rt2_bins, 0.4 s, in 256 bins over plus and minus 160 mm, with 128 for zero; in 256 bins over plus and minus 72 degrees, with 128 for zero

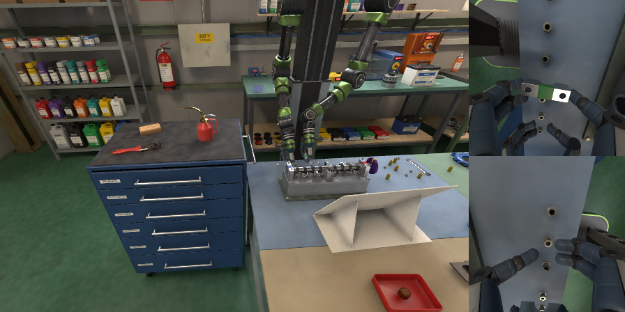R 302 -216 31, 0 0 -100, -98 -17 0, 22, tips 0 -20 129, 12 19 131, -12 19 131. L 306 -112 62, 0 0 -100, 100 -2 0, 61, tips 0 40 142, 12 -42 144, -12 -35 141. Base. Camera 1370 -577 802, -83 4 -56, 6 100 -2

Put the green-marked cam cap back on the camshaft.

0 128 128 128 128 128 128 212 128 128 128 128 128 128 128 128 128 158 132 188 128 128 128 161 128 128 128 128 128 128 128 128 128 128 128 128
